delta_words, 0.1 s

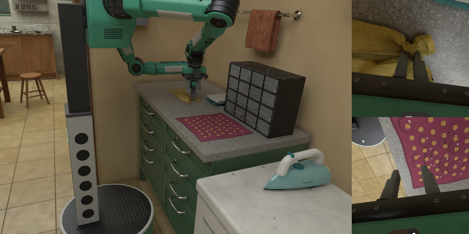R 102 385 1302, 0 100 0, 94 0 33, 40. L 141 557 1710, 1 100 0, 34 -1 -94, 11. Base. Camera 1485, 2 38 93, 100 -5 0

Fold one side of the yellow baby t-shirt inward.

R right 0 L left 1 down 3 away 3 tipaway 0 close 4 B500500500
